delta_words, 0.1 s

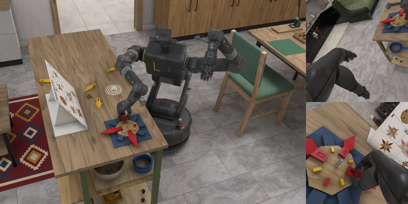R -111 1284 1394, 0 100 0, -93 0 -36, 9, tips 15 29 124, 15 62 126, 6 45 62, -10 43 56, -22 42 51. L 358 1020 1539, 0 100 0, 30 0 95, 96, tips 15 12 123, 21 -106 124, 4 -106 125, -13 -107 122, -28 -104 102. Base. Camera 2103, 3 63 77, 100 -5 0

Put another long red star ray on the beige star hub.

R left 1 close 9t504536484i507467483m500500500r500499500l500500500 L right 0 tipaway 0t500500500i500500500m500500500 B500500500
